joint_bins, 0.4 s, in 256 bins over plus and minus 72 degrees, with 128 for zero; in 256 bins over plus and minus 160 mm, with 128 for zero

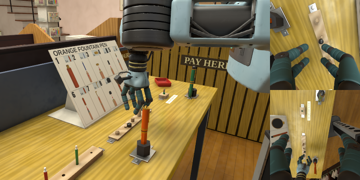R joints 45 109 -7 142 -51 102 62, 250 -299 330, 0 0 -100, -97 26 0, 112, tips 19 -66 131, 19 66 131, -19 66 131, -19 -66 131. L joints 90 8 -104 92 -91 78 45, 406 -41 90, 0 3 -100, 78 -63 -2, 28, tips 18 22 131, 19 -22 131, -19 -21 131, -19 22 131. Torso joints 784. Base. Camera 305 626 397, 15 -93 -34, -98 -17 4

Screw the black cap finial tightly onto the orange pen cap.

128 128 128 128 128 128 128 255 128 128 128 128 128 128 128 128 128 128 128 128 122 124 123 120 126 121 91 64 128 128 128 128 128 128 128 128 128 128 128 128 128 128 128 128
